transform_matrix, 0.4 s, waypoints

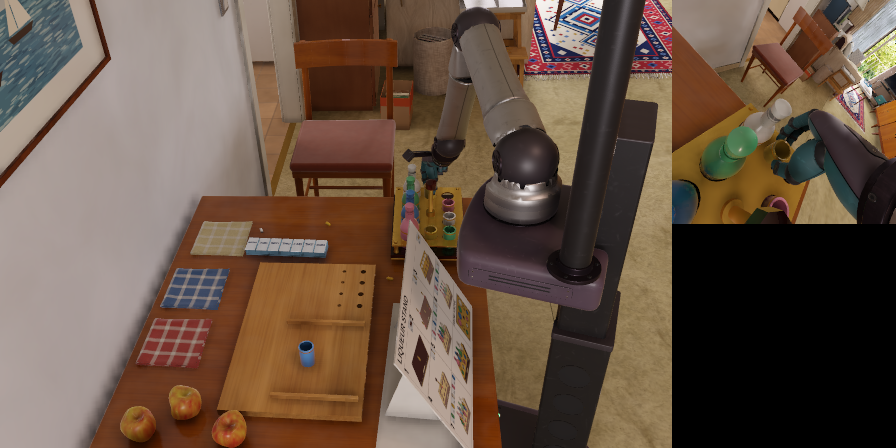R 368 -457 84, -1 0 -100, 53 -85 0, 26, tips 15 26 124, 24 68 126, 6 66 125, -10 43 56, -22 42 51. Base. Camera -72 1106 1200, 34 -72 -61, -92 -38 -7
matrix: 0.848 0.530 -0.006 0.368 0.530 -0.848 0.000 -0.457 -0.006 -0.003 -1.000 0.084; gripper: 0.026; thumb: 0.015 0.026 0.124; index: 0.024 0.068 0.126; middle: 0.006 0.066 0.125; ring: -0.010 0.043 0.056; little: -0.022 0.042 0.051
base: 0.000 0.000 0.000

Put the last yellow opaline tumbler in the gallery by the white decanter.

matrix: 0.848 0.529 -0.006 0.368 0.529 -0.848 -0.001 -0.457 -0.005 -0.002 -1.000 0.073; gripper: 0.011; thumb: 0.016 0.034 0.122; index: 0.023 0.063 0.125; middle: 0.006 0.062 0.123; ring: -0.011 0.043 0.056
